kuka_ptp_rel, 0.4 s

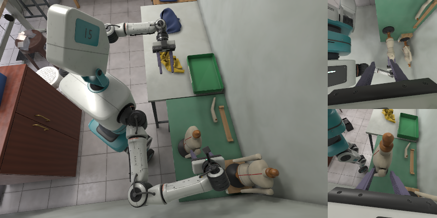R joints 86 139 -67 99 -53 104 -75, 128 -555 1108, 35 35 -87, 72 -69 0, 58. L joints 99 1 -92 53 -15 85 99, 384 -168 1178, -66 -65 -38, 71 -70 -3, 55. Torso joints 381. Base. Camera -69 -510 1950, 30 25 -92, 60 -80 -2

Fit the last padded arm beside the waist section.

R: PTP_REL {A1 -2.63, A2 -1.02, A3 4.85, A4 -4.95, A5 1.48, A6 3.70, A7 -0.45}
